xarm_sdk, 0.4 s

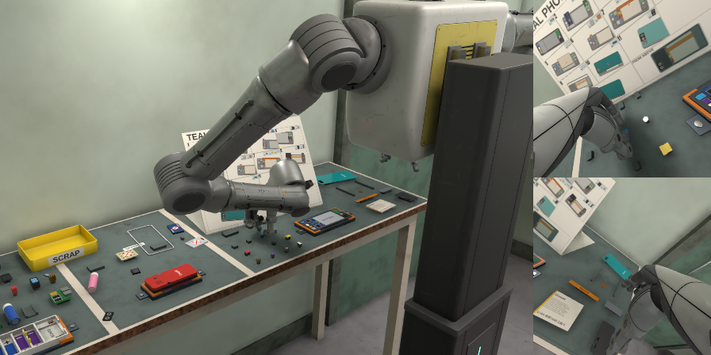R 370 -468 131, 0 0 -100, 100 -3 0, 104, tips 9 -10 133, 25 112 135, 7 113 135, -11 113 131. L 452 51 18, 0 0 -100, -100 0 0, 4, tips 17 -36 122, 18 -66 124, 7 -47 80, -11 -44 71. Base. Camera -518 901 697, 69 -62 -37, -66 -75 2
right.set_servo_cartesian([369.8, -467.8, 130.8, -179.8, 0.0, 88.1])
right.set_gripper_position(850)
right.move_thumb(8.8, -10.0, 133.1)
right.move_index(24.9, 112.3, 134.9)
right.move_middle(6.5, 112.7, 135.3)
right.move_ring(-11.4, 113.1, 131.3)
left.set_servo_cartesian([451.6, 51.1, 17.9, 180.0, 0.2, -89.9])
left.set_gripper_position(36)
left.move_thumb(17.2, -35.7, 122.4)
left.move_index(18.3, -66.0, 123.6)
left.move_middle(7.2, -46.7, 80.4)
left.move_ring(-10.6, -43.7, 71.0)
base.move(0.0, 0.0, 0.0)

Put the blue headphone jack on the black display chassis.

right.set_servo_cartesian([369.7, -467.3, 131.0, -179.8, 0.0, 88.1])
right.move_index(24.9, 112.2, 134.9)
right.move_middle(6.5, 112.7, 135.4)
right.move_ring(-11.4, 113.1, 131.4)
left.set_servo_cartesian([450.8, 51.2, 12.4, 180.1, 0.2, -89.6])
left.set_gripper_position(35)
left.move_thumb(16.6, -35.6, 122.5)
left.move_index(18.1, -66.2, 123.7)
left.move_middle(7.1, -46.6, 80.5)
left.move_ring(-10.6, -43.7, 71.1)
base.move(0.1, 0.0, 0.0)
